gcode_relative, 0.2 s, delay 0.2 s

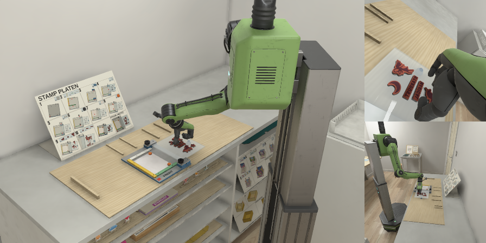R 257 -452 51, 1 -3 -100, -69 -73 1, 30, tips 15 16 107, 16 78 107, 7 43 73, -10 40 66. Base. Camera 304 1175 1067, -2 -87 -49, -100 2 2

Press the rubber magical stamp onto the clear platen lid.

G91 G1 X11.0 Y9.1 Z-3.9 A1.2 B-0.9 C0.0 S30.0
